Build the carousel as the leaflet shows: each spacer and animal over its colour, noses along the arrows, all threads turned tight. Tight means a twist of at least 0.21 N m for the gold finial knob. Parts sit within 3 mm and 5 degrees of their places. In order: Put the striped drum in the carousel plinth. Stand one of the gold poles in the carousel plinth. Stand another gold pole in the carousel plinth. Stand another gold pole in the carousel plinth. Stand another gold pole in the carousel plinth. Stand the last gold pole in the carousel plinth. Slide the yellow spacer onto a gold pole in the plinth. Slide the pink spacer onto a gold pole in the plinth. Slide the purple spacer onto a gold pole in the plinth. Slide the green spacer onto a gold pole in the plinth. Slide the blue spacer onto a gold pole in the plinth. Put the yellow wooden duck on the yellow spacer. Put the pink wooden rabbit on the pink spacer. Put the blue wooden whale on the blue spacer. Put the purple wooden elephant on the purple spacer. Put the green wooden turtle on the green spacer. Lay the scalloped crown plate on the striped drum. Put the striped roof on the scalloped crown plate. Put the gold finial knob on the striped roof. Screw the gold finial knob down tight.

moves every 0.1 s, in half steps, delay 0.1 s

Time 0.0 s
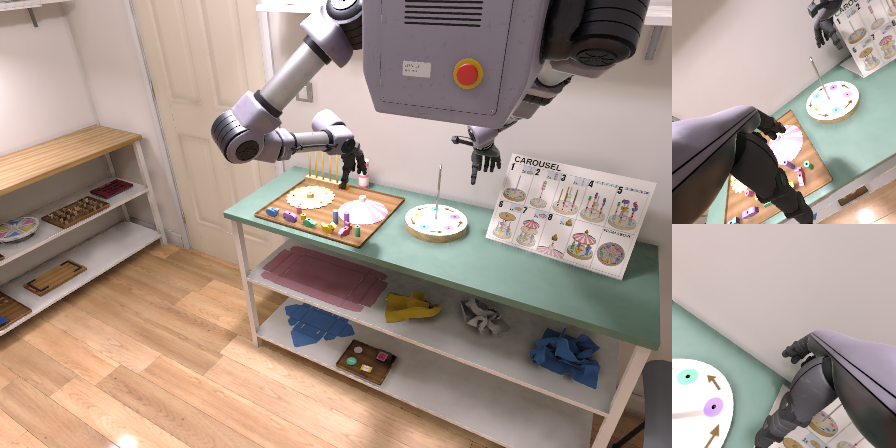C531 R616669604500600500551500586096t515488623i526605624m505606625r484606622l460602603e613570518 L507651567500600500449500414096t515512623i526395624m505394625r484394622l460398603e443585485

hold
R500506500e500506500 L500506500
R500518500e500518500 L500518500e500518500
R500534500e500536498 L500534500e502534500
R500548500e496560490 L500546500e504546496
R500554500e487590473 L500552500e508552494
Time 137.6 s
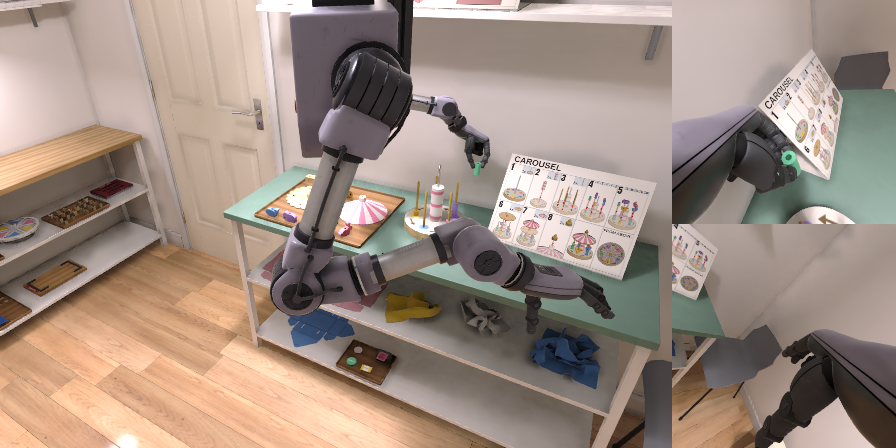C531 R595644403536592488593465512096t515488623i526605624m505606625r484606622l460602603e476626410 L614660603504593464401500489012t515468624i522439626m505444625r488459560l473461553e509593609

B499501500
B494503497
B486508493
B477514488
B467520483
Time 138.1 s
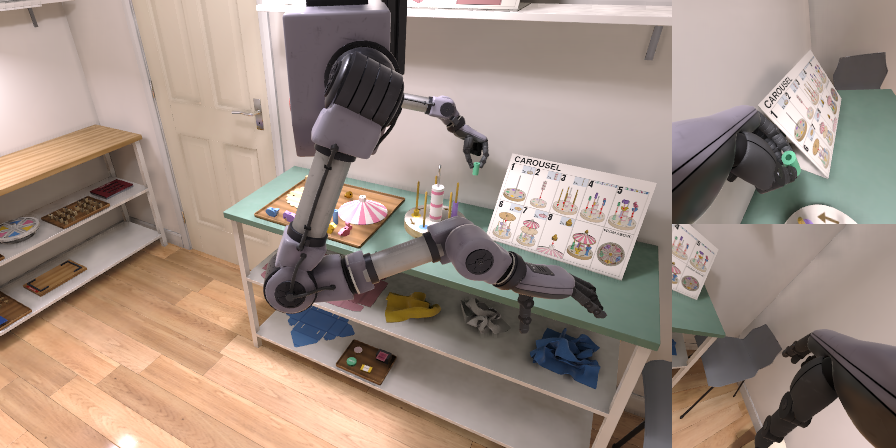C531 R590644403536592487593465510096t515488623i526605624m505606625r484606622l460602603e473626412 L612660604503593464400500491012t515468624i522439626m505444625r488459560l473461553e508593610

B460524479
B454528476
B449531474
B445534471
B444535471
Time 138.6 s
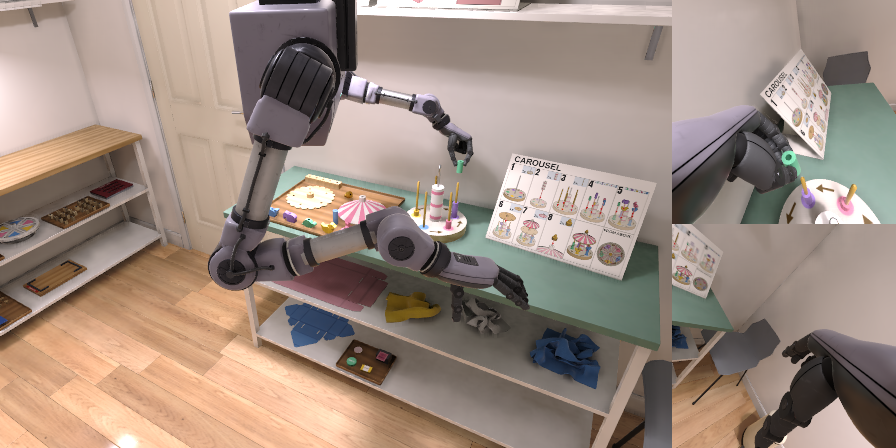C531 R559644412535592484594465502096t515488623i526605624m505606625r484606622l460602603e446626429 L598660610500593464400500500012t515468624i522439626m505444625r488459560l473461553e496593624

B445535471
B448532472
B450530473
L500500500 B455528476
B463523481
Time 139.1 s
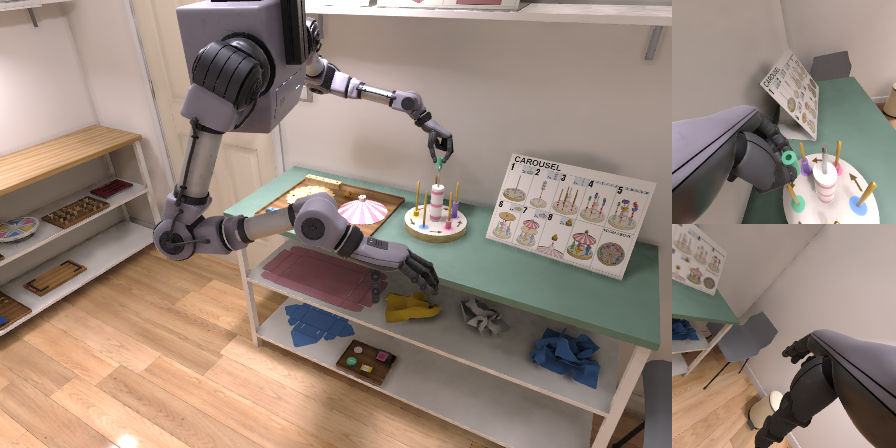C531 R523644425533592481593465492096t515488623i526605624m505606625r484606622l460602603e412626455 L583660618496593464401500510012t515468624i522439626m505444625r488459560l473461553e483593643

B471518485
B480512489
B489506494
hold
hold
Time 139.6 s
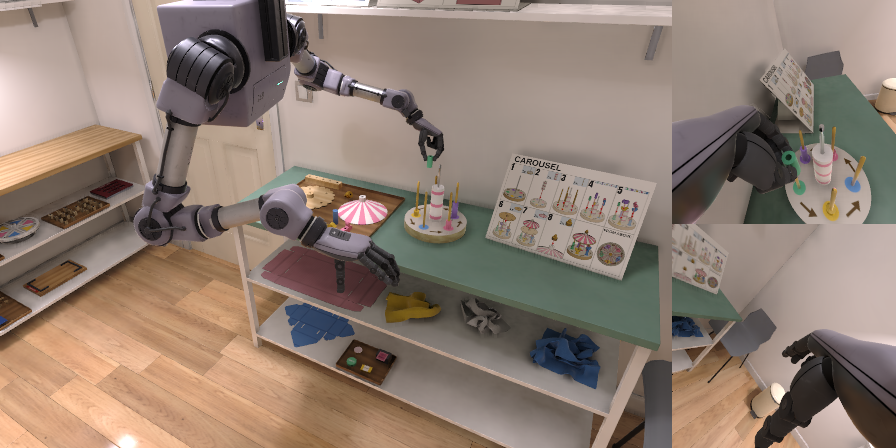C531 R509644432532592479593465488096t515488623i526605624m505606625r484606622l460602603e397626469 L577660622495593464401500515012t515468624i522439626m505444625r488459560l473461553e478593653

hold
hold
hold
L510508504
L522518509
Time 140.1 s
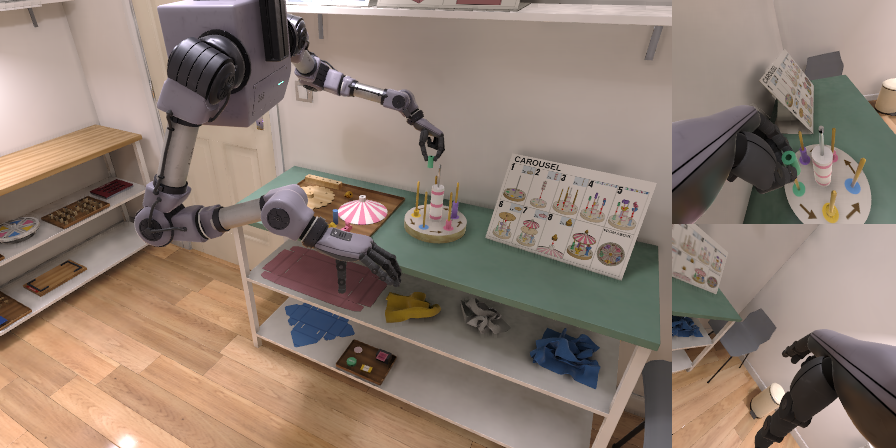C531 R510644432532592479593465488096t515488623i526605624m505606625r484606622l460602603e397626469 L578660622495593464401500515012t515468624i522439626m505444625r488459560l473461553e478593653

L534518511
L541516516
L537516514
L524518507500500500500
L510512504
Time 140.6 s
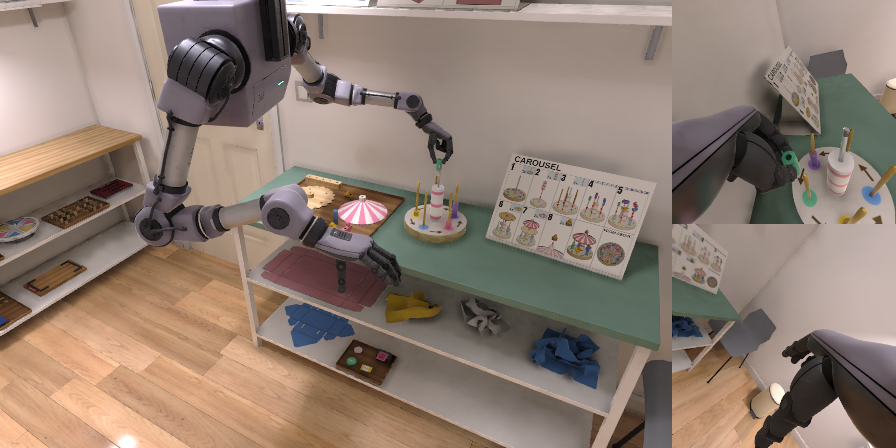C531 R510644432532592479593465488096t515488623i526605624m505606625r484606622l460602603e397626469 L587665625495593464401500515012t515468624i522439626m505444625r488459560l473461553e485602644

hold
hold
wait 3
L502500500
hold
hold
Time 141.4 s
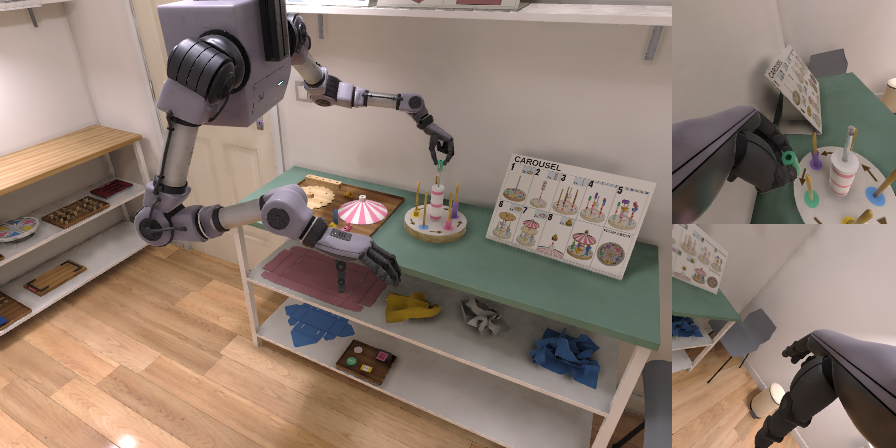C531 R509644432532592479593465488096t515488623i526605624m505606625r484606622l460602603e397626469 L588666625495593464401500515012t515468624i522439626m505444625r488459560l473461553e487603642

hold
L489502486504500500500
L477504473508500498500
L479510477508500498500
L488514490
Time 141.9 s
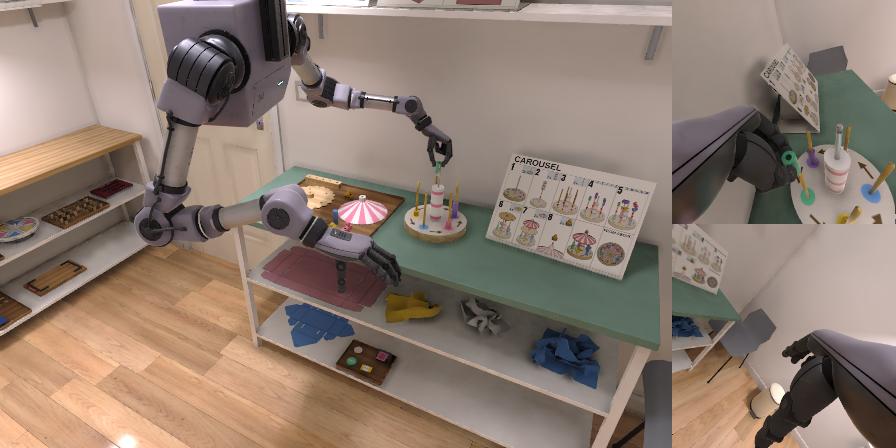C531 R509644432532592479593465488096t515488623i526605624m505606625r484606622l460602603e397626469 L585666622495594467401500515012t515468624i522439626m505444625r488459560l473461553e484604643

L498514496
L500514500
L500512500
L500508500
L500506500
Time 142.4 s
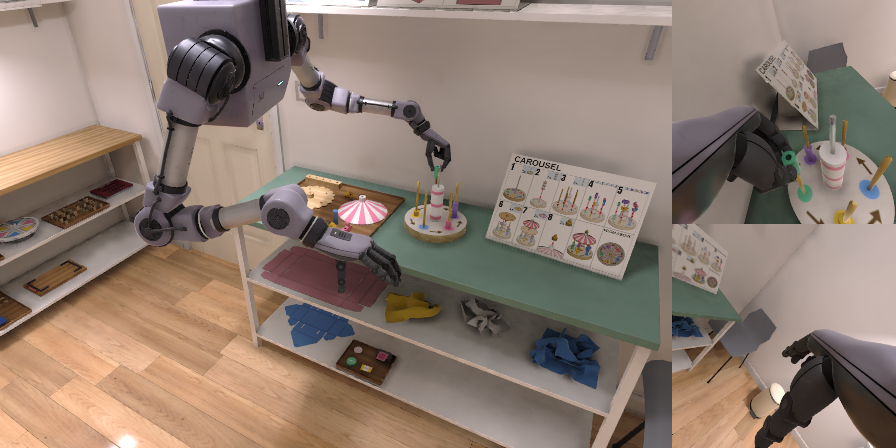C531 R509644432532592479593465488096t515488623i526605624m505606625r484606622l460602603e397626469 L584670621495595468401500515012t515468624i522439626m505444625r488459560l473461553e483607641

hold
hold
hold
L500520500
L502542500
L502562500500500498500
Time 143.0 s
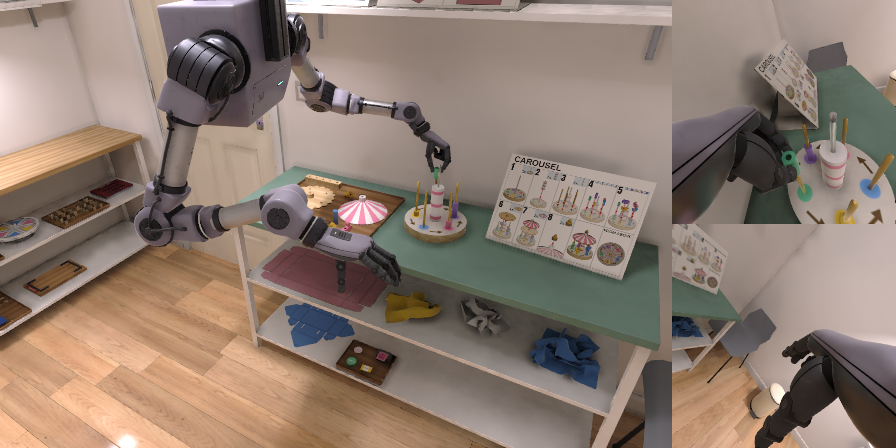C531 R510644432532592479593465488096t515488623i526605624m505606625r484606622l460602603e397626469 L584672621495595468401500515012t515468624i522439626m505444625r488459560l473461553e483608639

L504574502
L502580500
L502582500
L502576500
L502566502
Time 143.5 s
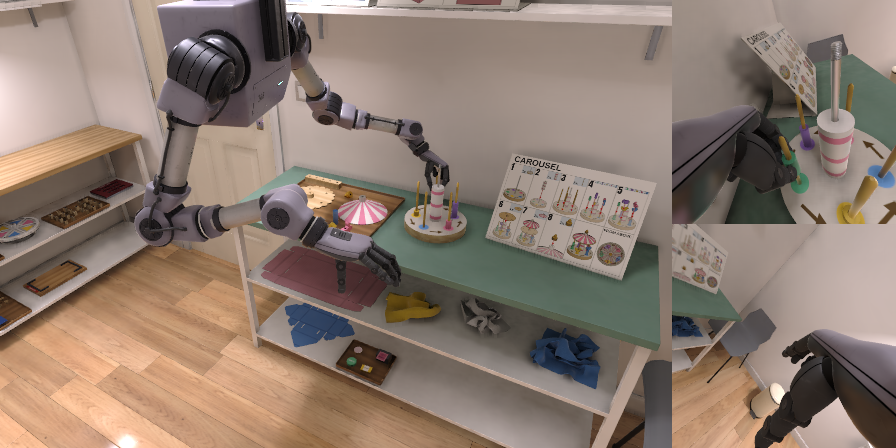C531 R509644432532592479593465488096t515488623i526605624m505606625r484606622l460602603e397626469 L585692621496595468401501515012t515468624i522439626m505444625r488459560l473461553e490615627

L502548500
L500532500t500496499i500504499m500501499r500499499
L500516500t500499500i500501500m500501500r500500499
Lt500501500i500499500m500499500r500501500
Lr500501501
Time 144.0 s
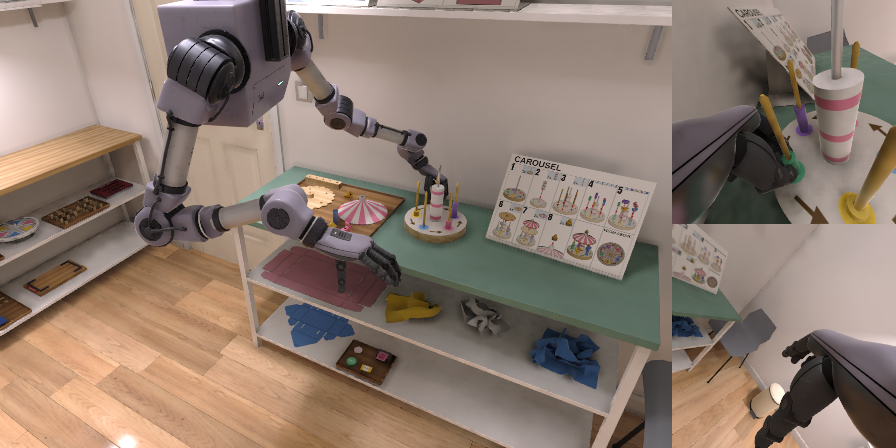C531 R509644432532592479593465488096t515488623i526605624m505606625r484606622l460602603e397626469 L585703621496595468401501515012t515468625i522439626m505444624r488458559l473461553e498616620

Lt500501500i500499500m500498500
Lt500501500i500499500m500498500
Lt500503500i500497500m500496500
Lt500506500i501494500m500491501r500500502l500501502
Li501494500m500490501r500500504l500501504
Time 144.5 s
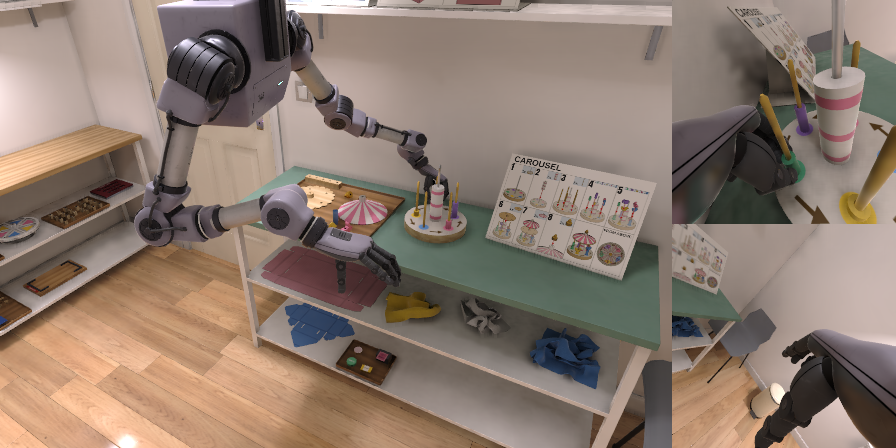C531 R509644432532592479593465488096t515488623i526605624m505606625r484606622l460602603e397626469 L585704621496595468401501515018t514471625i522436626m505441625r489459560l473461553e498616620

Lr500500505l500501504
Lt501501500l500501504
hold
Lr500500501
Ll500500501
L500496502
L502478508
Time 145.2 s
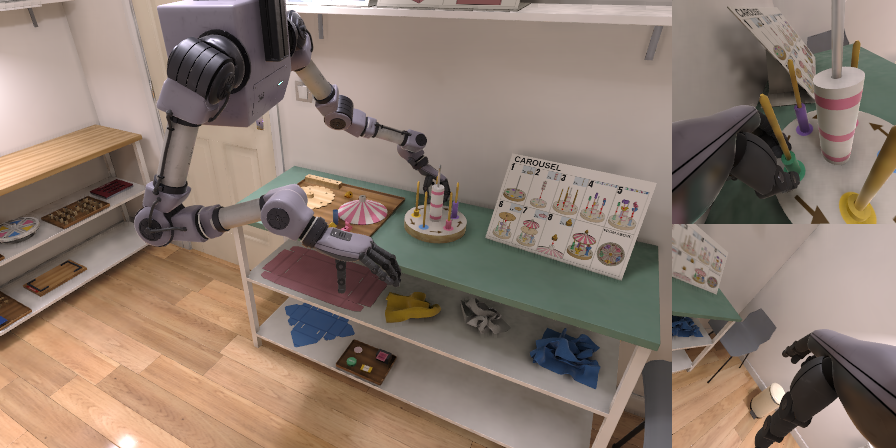C531 R509644432532592479593465488096t515488623i526605624m505606625r484606622l460602603e397626469 L585704621496595468401501515029t515476625i522431626m505432626r489460565l473463559e498616620

L499458516m500499500
L493438526t500504500i500496500m500495500
L481428531
L447436534
L409454534498502500500
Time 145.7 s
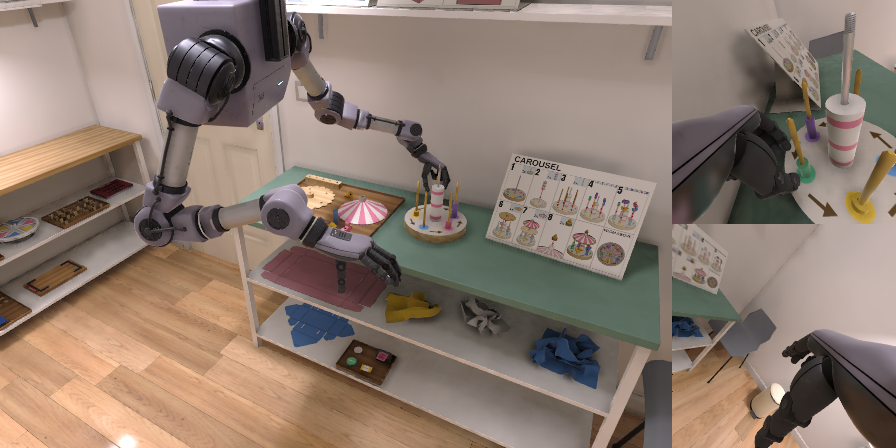C531 R510644432532592479593465488096t515488623i526605624m505606625r484606622l460602603e397626468 L583691627496595469401501515035t515478625i523428626m505428626r489460566l473463559e489613630

L385478529496514500500
L381492523496526502500
L383498515494540504500
L380500507494550504500
L380498493492556504500
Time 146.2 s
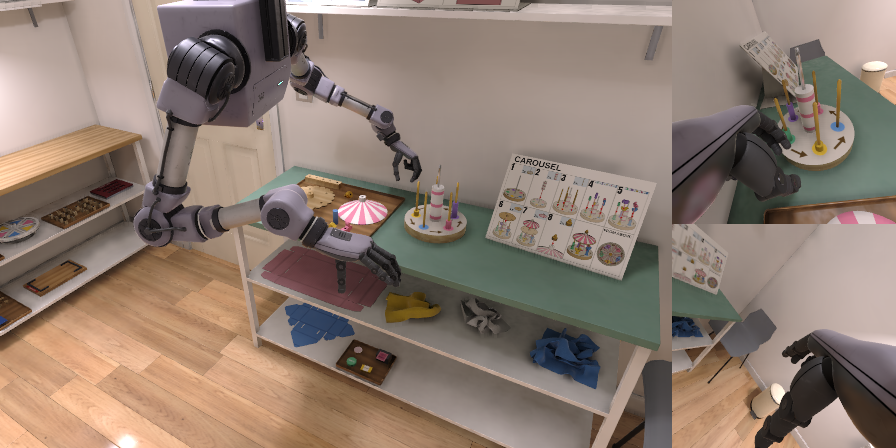C531 R509644432532592479593465488096t515488623i526605624m505606625r484606622l460602603e397626468 L554685633490594469405500532038t515480625i523427626m505427626r489460566l473463559e470594654

L383498479492556506500
L385500463494556506500
L390502453496556506500
L392510450496556506500
L398520450496554506500
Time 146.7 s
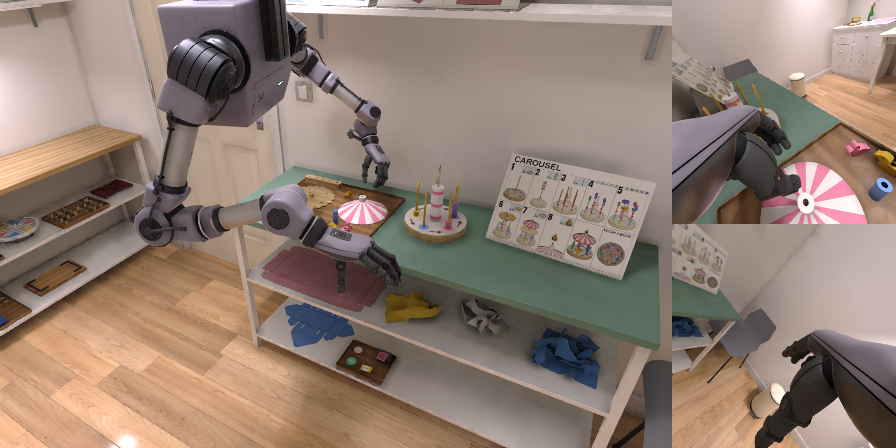C531 R509644432532592479593465488096t515488623i526605624m505606625r484606622l460602603e397626469 L522685626471592475433500575038t515480625i523427626m505427626r489460566l473463559e467581660

L408534454496550506500
L423546465498546506500
L449546478498536504500
L469542487500526504500
L486524493500514502500
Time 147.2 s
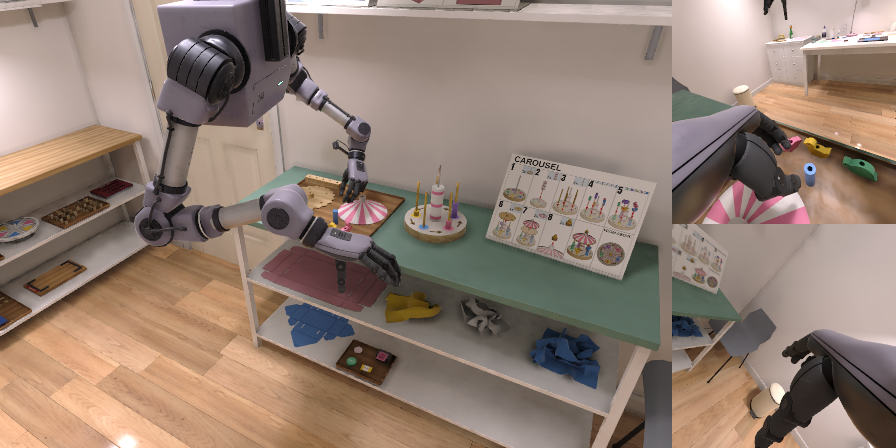C531 R509644432532592479593465488096t515488623i526605624m505606625r484606622l460602603e397626469 L499694616459590487471500596038t515480625i523427626m505427626r489460566l473463559e457596652

L496508496
hold
hold
hold
hold
L492516498
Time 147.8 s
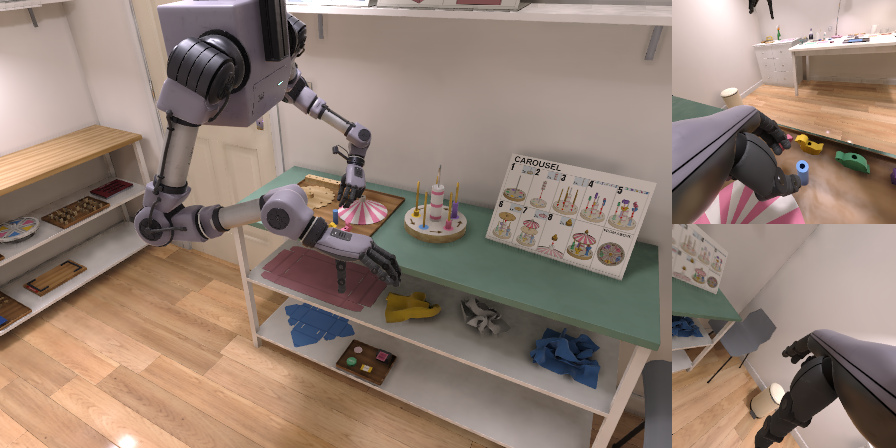C531 R509644432532592479593465488096t515488623i526605624m505606625r484606622l460602603e397626469 L497697615457590490477500597038t515480625i523427626m505427626r489460566l473463559e456601649

L486532495
L482538491
L484536493
L486530495
L490522498t500496500i500504500m500503500
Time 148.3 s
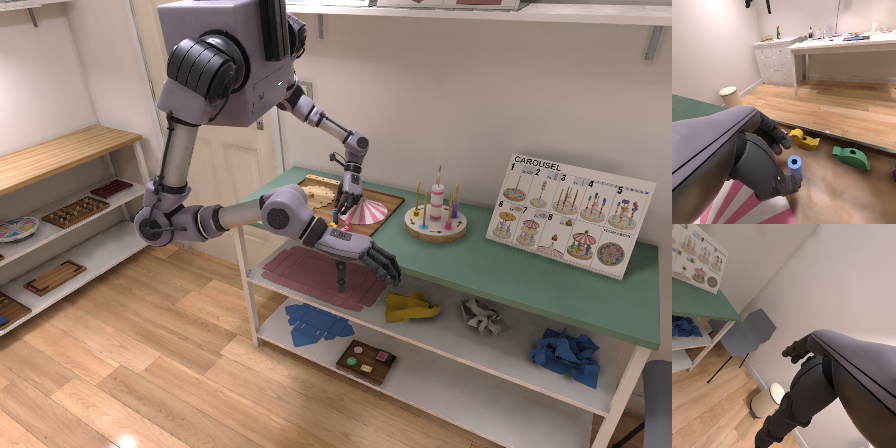C531 R509644432532592479593465488096t515488623i526605624m505606625r484606622l460602603e397626469 L494704614457590489477500597038t515480625i523427626m505427626r489460566l473463559e453607643

Lt500493500i499507500m500506500
L498504500
Lt500494500i499507500m500506500
L500500500t500495500i499507500m500506500
Lt500495500i499507500m500506500
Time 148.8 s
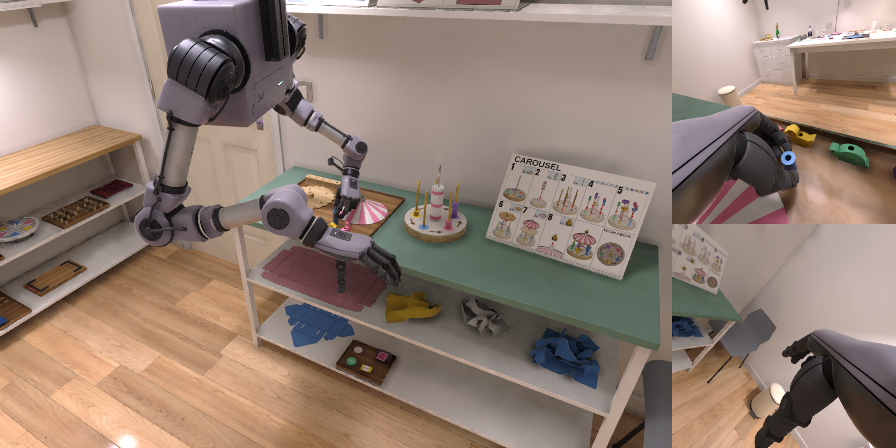C531 R509644432532592479593465488096t515488623i526605624m505606625r484606622l460602603e397626469 L493707613457590490477500597024t515473625i522434626m505433626r489460566l473463559e453609641

Lt500495499i499508499m500506499
Lt500499499i500503499m500506499
Lm500506500
hold
Lt500499500
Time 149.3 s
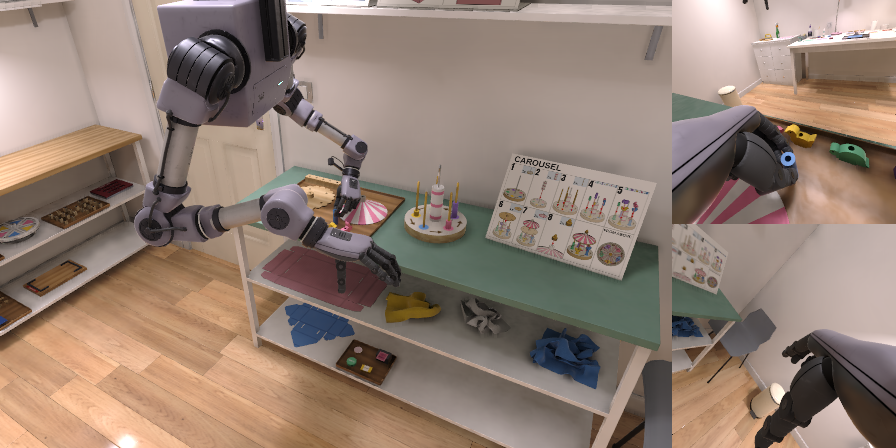C531 R509644432532592479593465488096t515488623i526605624m505606625r484606622l460602603e397626469 L493707613457590490477500597015t515471624i522440626m505442625r489460566l473463559e453609641

Lt500495499i500503499m500501499
L500498500t500493499i500504499r500500497l500500498
L502484500500496500500i500505499m500501499
L506468500500492500500m500502499r500500497l500500497
L518464497500480500500t501494499r500500497
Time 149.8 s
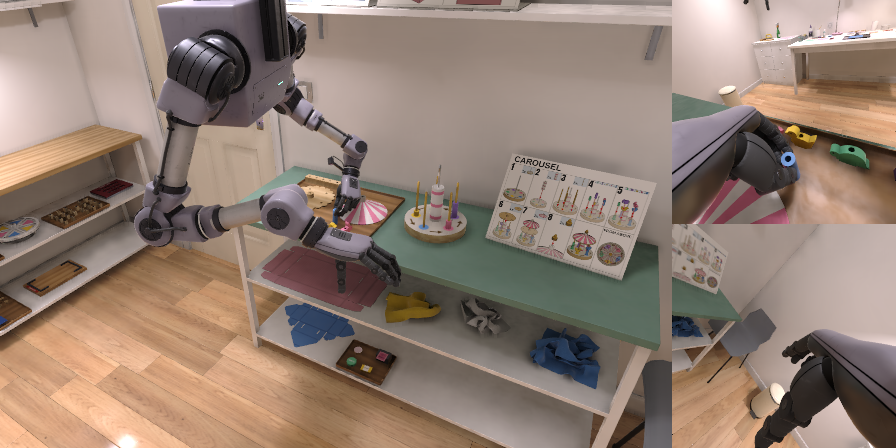C531 R509644432532592479593465488096t515488623i526605624m505606625r484606622l460602603e397626469 L493706613457590489476500597013t514470624i522440626m505443625r489459563l473462558e452608642

L532466491500466498500l500500498
L544468490500454498500r500499497l500500498
L553464488500446498500
L557464486500442498500
L557464486500442498500l500499499
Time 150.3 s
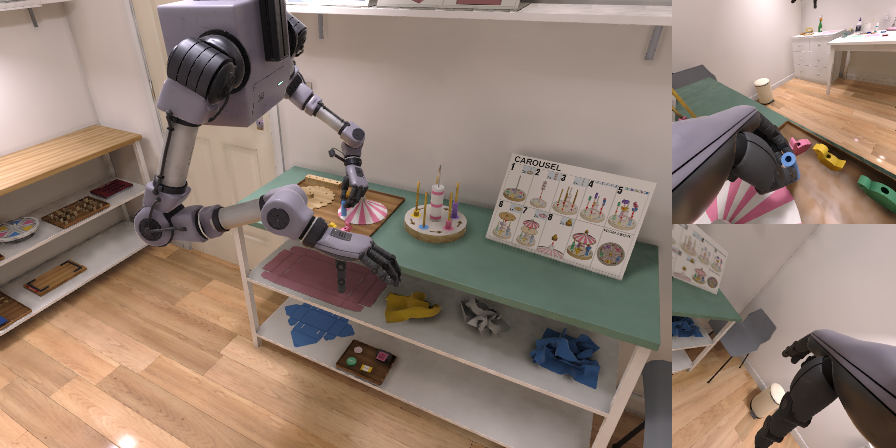C531 R509644432532592479593465488096t515488623i526605624m505606625r484606622l460602603e397626468 L503696611464590477445500583013t515470625i522441626m505444625r488459559l473462555e453596652

L557466486502442498500
L557468486502442498500
L553468484500446498500
L549470486500452498500
L547472484502452498500
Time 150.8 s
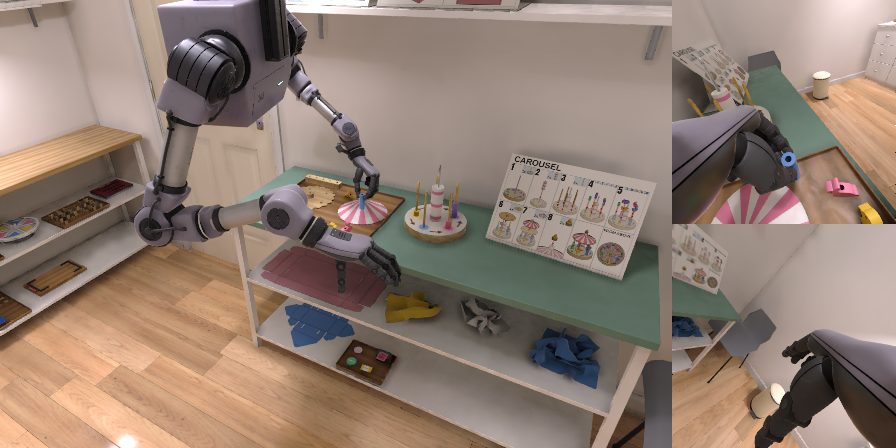C531 R509644432532592479593465488096t515488623i526605624m505606625r484606622l460602603e397626469 L518687607480591463411499545013t515470625i522441626m505444625r488459559l473462554e451587657

L547472484502452496500
L549470484502450496500
L555468484502446498500
L557468482502444498500
L559466480502442498500
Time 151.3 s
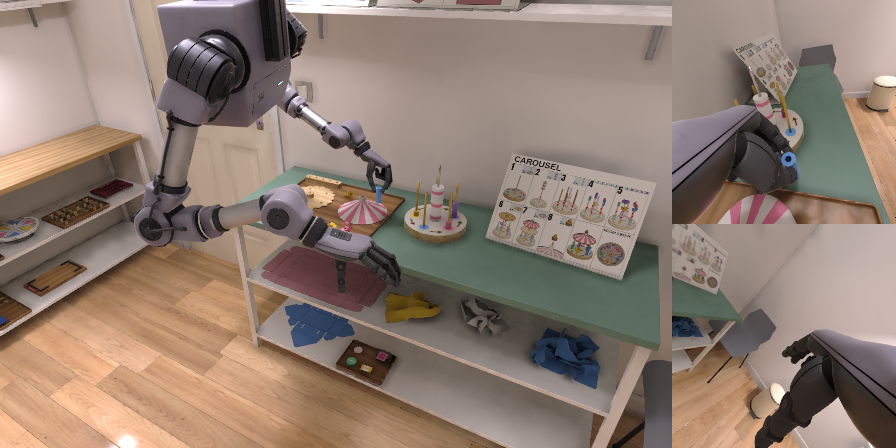C531 R509644432532592479593465488096t515488623i526605624m505606625r484606622l460602603e397626469 L532679603498592460400499501013t515470625i522441626m505444625r488459559l473462554e439598647

L559466482504440498500
L559468482504440498500
L561468480504440500500
L561468480502442500500
L561468480502444500500
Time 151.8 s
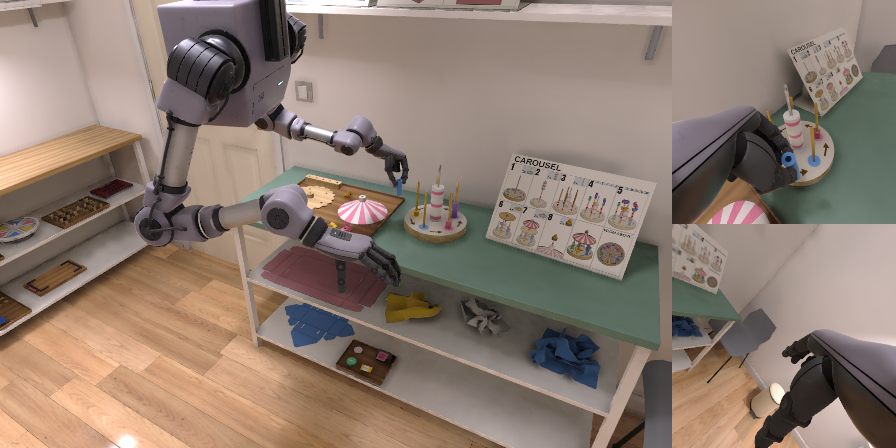C531 R509644432532592479593465488096t515488623i526605624m505606625r484606622l460602603e397626469 L549670598519592467414500449013t515470625i522441626m505444625r488459559l473462554e439619623

L555472482504446502500
L549478484504452502500
L541484486502462502500
L528490489502474502500
L516496495502486500500
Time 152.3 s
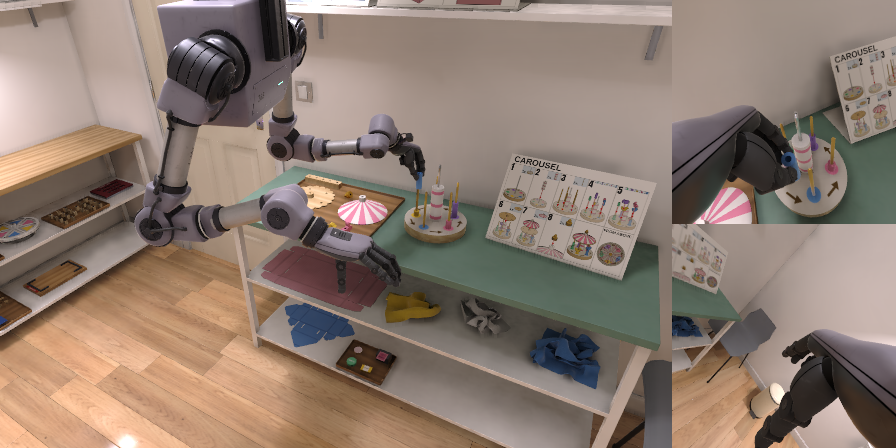C531 R510644432532592479593465488096t515488623i526605624m505606625r484606622l460602603e397626469 L563663594531593479445500416013t515470625i522441626m505444625r488459559l473462554e454632595

L504500498t502493498m500501500l500499499
hold
hold
L512502488500500502500
L523504479500500504500
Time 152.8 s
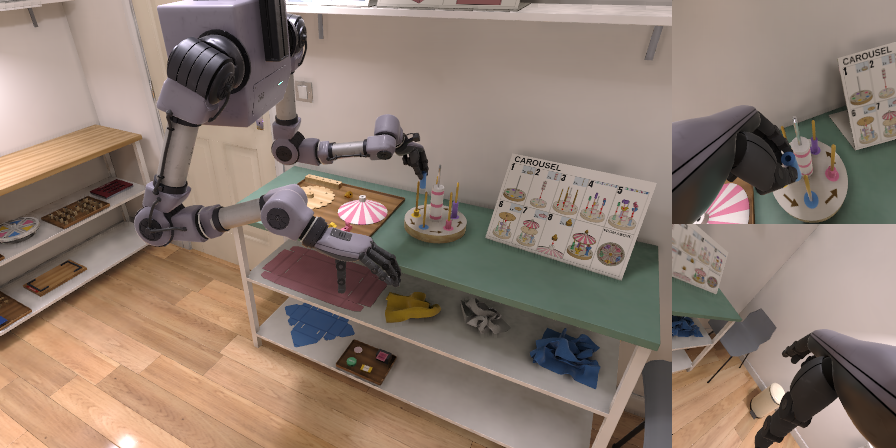C531 R509644432532592479593465488096t515488623i526605624m505606625r484606622l460602603e397626469 L565662594532593482450500413012t515469624i522441626m505444625r488459559l472461553e457633591

L519508483500500504500
L504514496
L498514502
L500512500
L502510500
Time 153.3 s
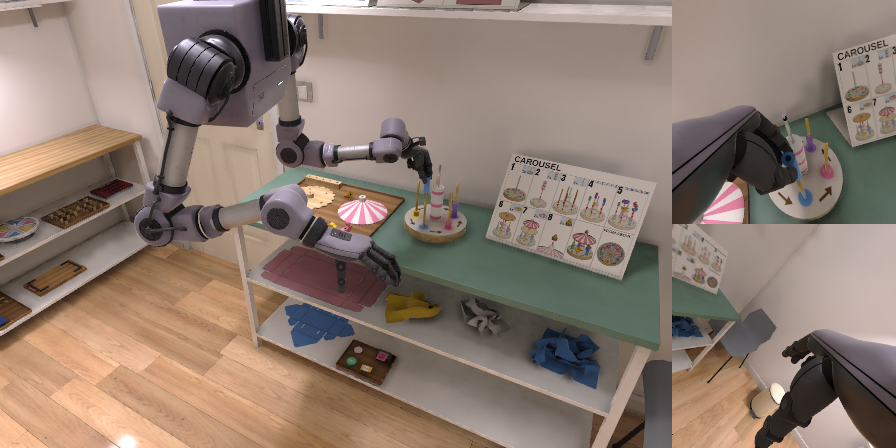C531 R509644432532592479593465488096t515488623i526605624m505606625r484606622l460602603e397626469 L568665591530594482450499413012t515469624i522440626m505444625r488459559l472461553e461634587

L500510500
hold
hold
hold
L500520500
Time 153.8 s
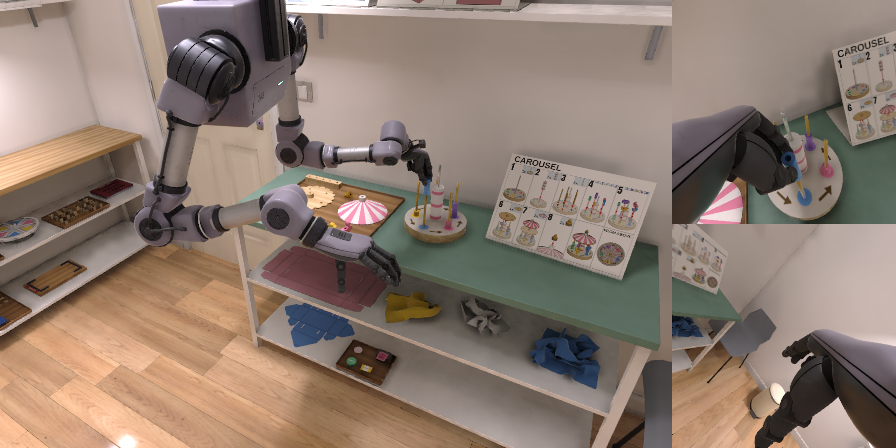C531 R509644432532592479593465488096t515488623i526605624m505606625r484606622l460602603e397626469 L568667591530594482450499413012t515469624i522440626m505444625r488459559l472461553e461634587

L500544500
L498564498502500500500t500494498
L500574498
L500580498502500500500
L500582500
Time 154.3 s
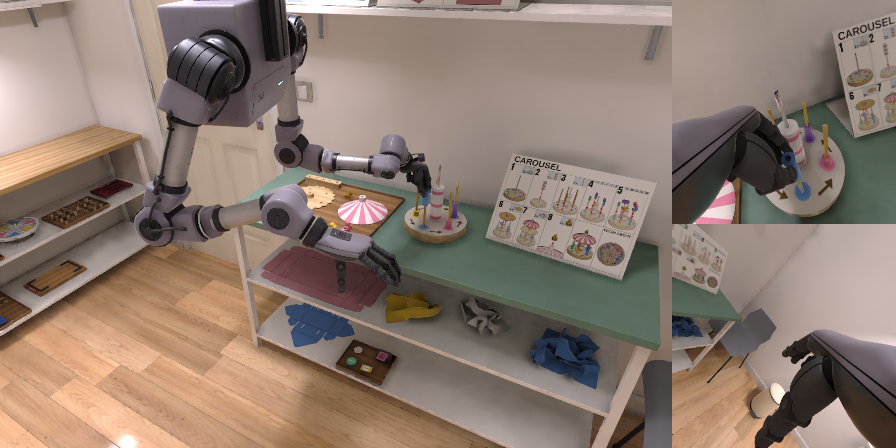C531 R509644432532592479593465488096t515488623i526605624m505606625r484606622l460602603e397626469 L568679590529594483451499413012t515469624i522441626m505444625r488459559l472461553e460634586

L498574500502500498500
L498564500
L500548500502500500500
L500530500t501496500i500504499m500500499
L500514500t500499500i500501500m500500499
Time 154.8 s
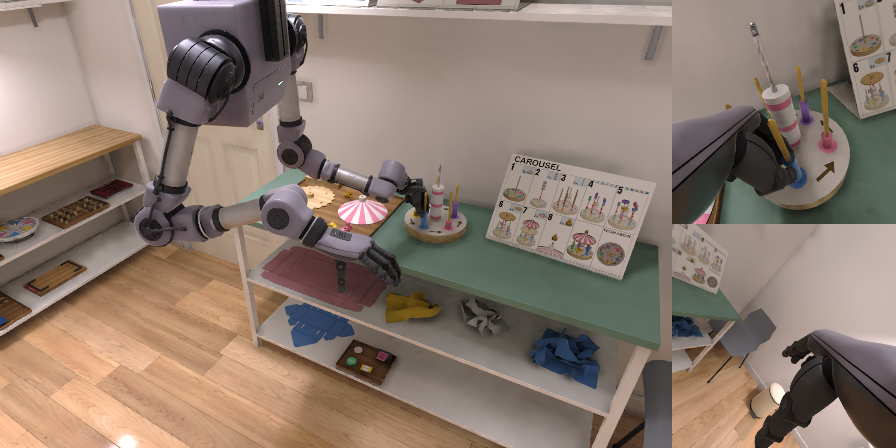C531 R509644432532592479593465488096t515488623i526605624m505606625r484606622l460602603e397626469 L568698591530594485451501413012t515469624i522441626m505444625r488459559l472461553e463634585

Lt500501500i500499500m500499500
hold
Li500499500m500499501
Lt500501500i500499500m500498501
Lt500503500i500497500m500496500
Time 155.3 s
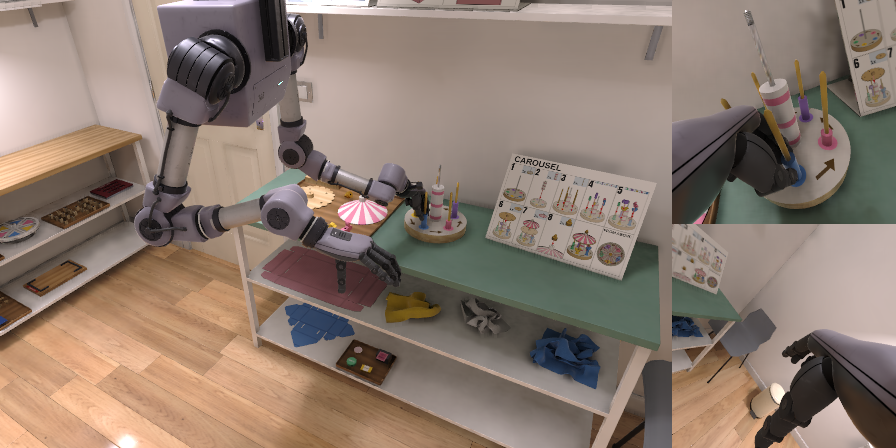C531 R509644432532592479593465488096t515488623i526605624m505606625r484606622l460602603e397626469 L568700590530594485451501413015t515471624i522439626m505443625r488459559l472461553e463634585

Lt500507500i501492500m500491500r500501502l500501502
Li501492499m500490499r500501504l500501504
Lt500503500r500501505l500501504
Lr500500504l500501504
Lt500498500r500500503
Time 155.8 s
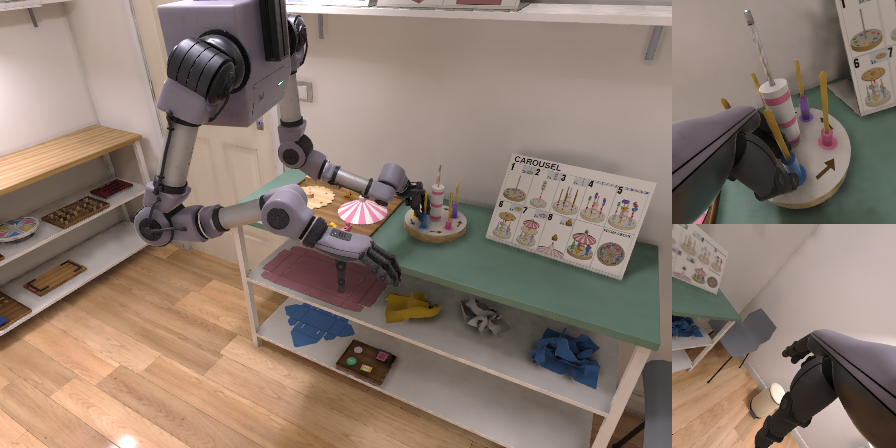C531 R509644432532592479593465488096t515488623i526605624m505606625r484606622l460602603e397626469 L568700591530594485451502413031t515477624i522431625m505432625r489460563l473462556e463634585

L500498500i500501500
L494480504i500501500l500500501
L484462507m500501500
L466456511t501497500
L443462512t501494499i500502500m500502500r500500498l500500498
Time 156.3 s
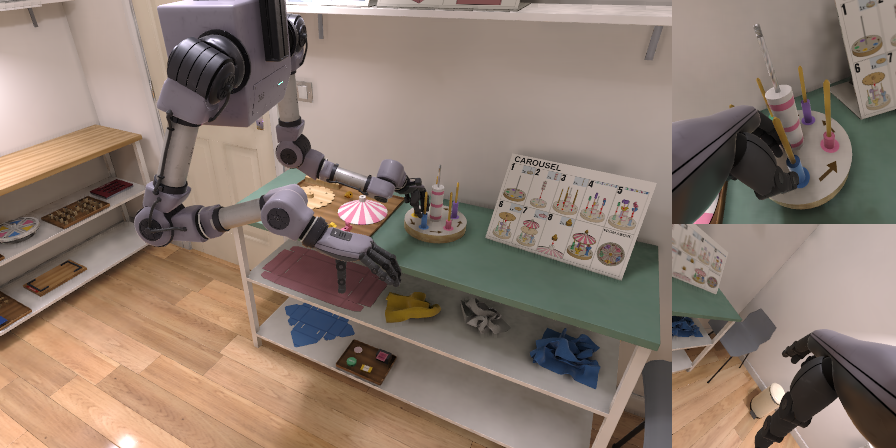C531 R510644432532592479593465488096t515488623i526605624m505606625r484606622l460602603e397626469 L567696591530594485450502413029t515475624i522431625m505431625r489460566l473462559e460634586

L413482514498502500500t500499500i500500501m500500501r500500501l500500501
L393504514t500502500l500500501
L381514515498502498500i500499500m500499500
L381516513
L383516513
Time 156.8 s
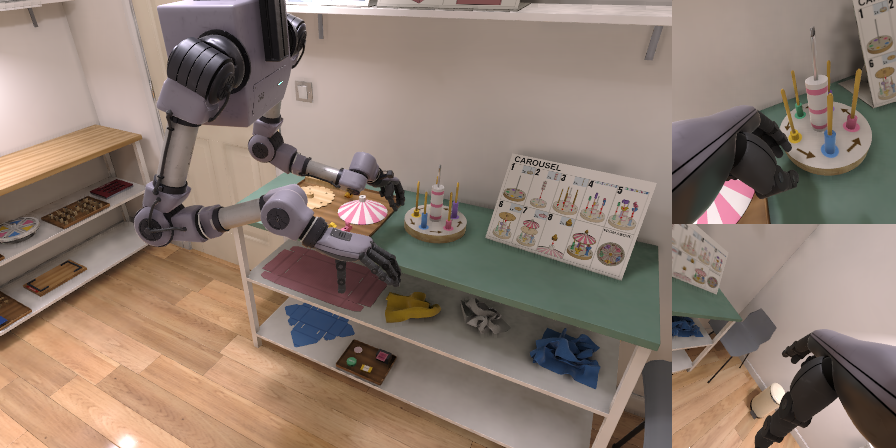C531 R509644432532592479593465488096t515488623i526605624m505606625r484606622l460602603e397626468 L543692595530594484449501414028t515474624i522431626m505432626r489460566l473462560e436629591

L383516513498502498500
L379518513
L381518513498502500500
L383520513496502500500
L383520515
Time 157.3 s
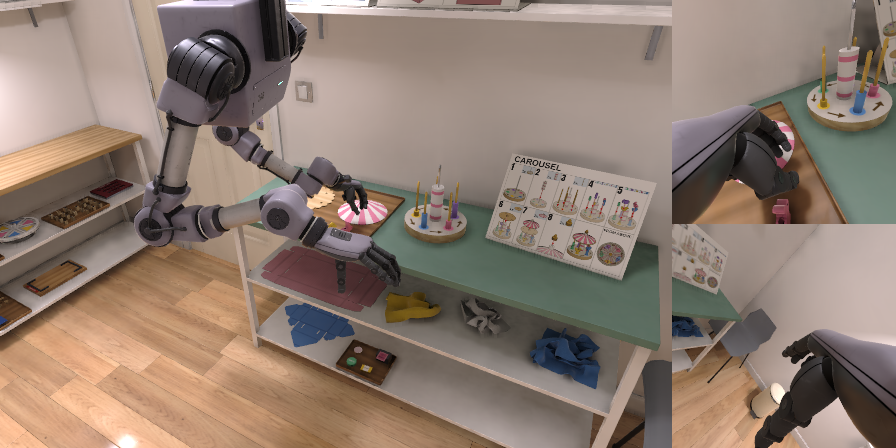C531 R509644432532592479593465488096t515488623i526605624m505606625r484606622l460602603e397626469 L511696598531593483449501414029t515475624i522431625m505431625r489460566l473462560e411615595

L391520514498502498500
L410518508
L430518507
L454516504
L476510503
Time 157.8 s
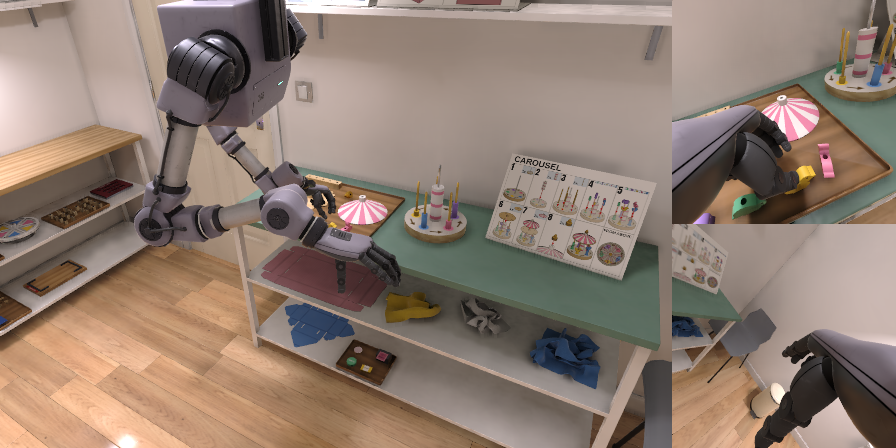C531 R509644432532592479593465488096t515488623i526605624m505606625r484606622l460602603e397626469 L484701601532593481448501415029t515475624i522431625m505431625r489460566l473462560e398602601

hold
hold
hold
L504516496498500500500
L510532492
